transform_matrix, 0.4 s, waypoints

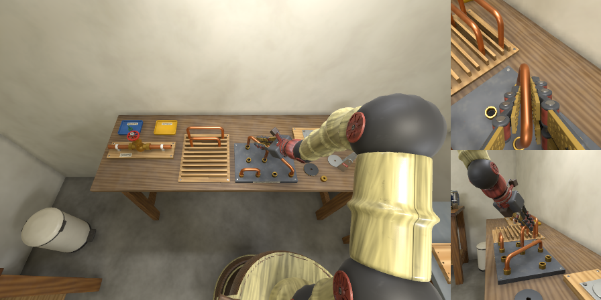R 621 205 990, 47 58 -67, 86 -48 18, 13. Camera 45 211 1775, 53 15 -84, 27 -96 0
matrix: 0.221 0.857 0.466 0.621 0.657 -0.483 0.578 0.205 0.721 0.179 -0.670 0.990; gripper: 0.013

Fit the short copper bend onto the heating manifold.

matrix: 0.221 0.857 0.465 0.622 0.658 -0.483 0.578 0.206 0.720 0.178 -0.671 0.980; gripper: 0.000
